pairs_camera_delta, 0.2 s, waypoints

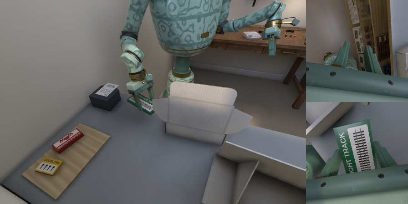R -29 7 696, 24 85 46, -66 49 -56, 69. L 622 -254 814, 7 99 14, -72 15 -68, 32. Base. Camera 559, -4 -77 -64

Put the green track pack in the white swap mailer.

R: position x=+91 y=-6 z=-5 rotation rx=-0.5 ry=-12.9 rz=-11.3 grip=-4 | L: position x=+0 y=+1 z=+1
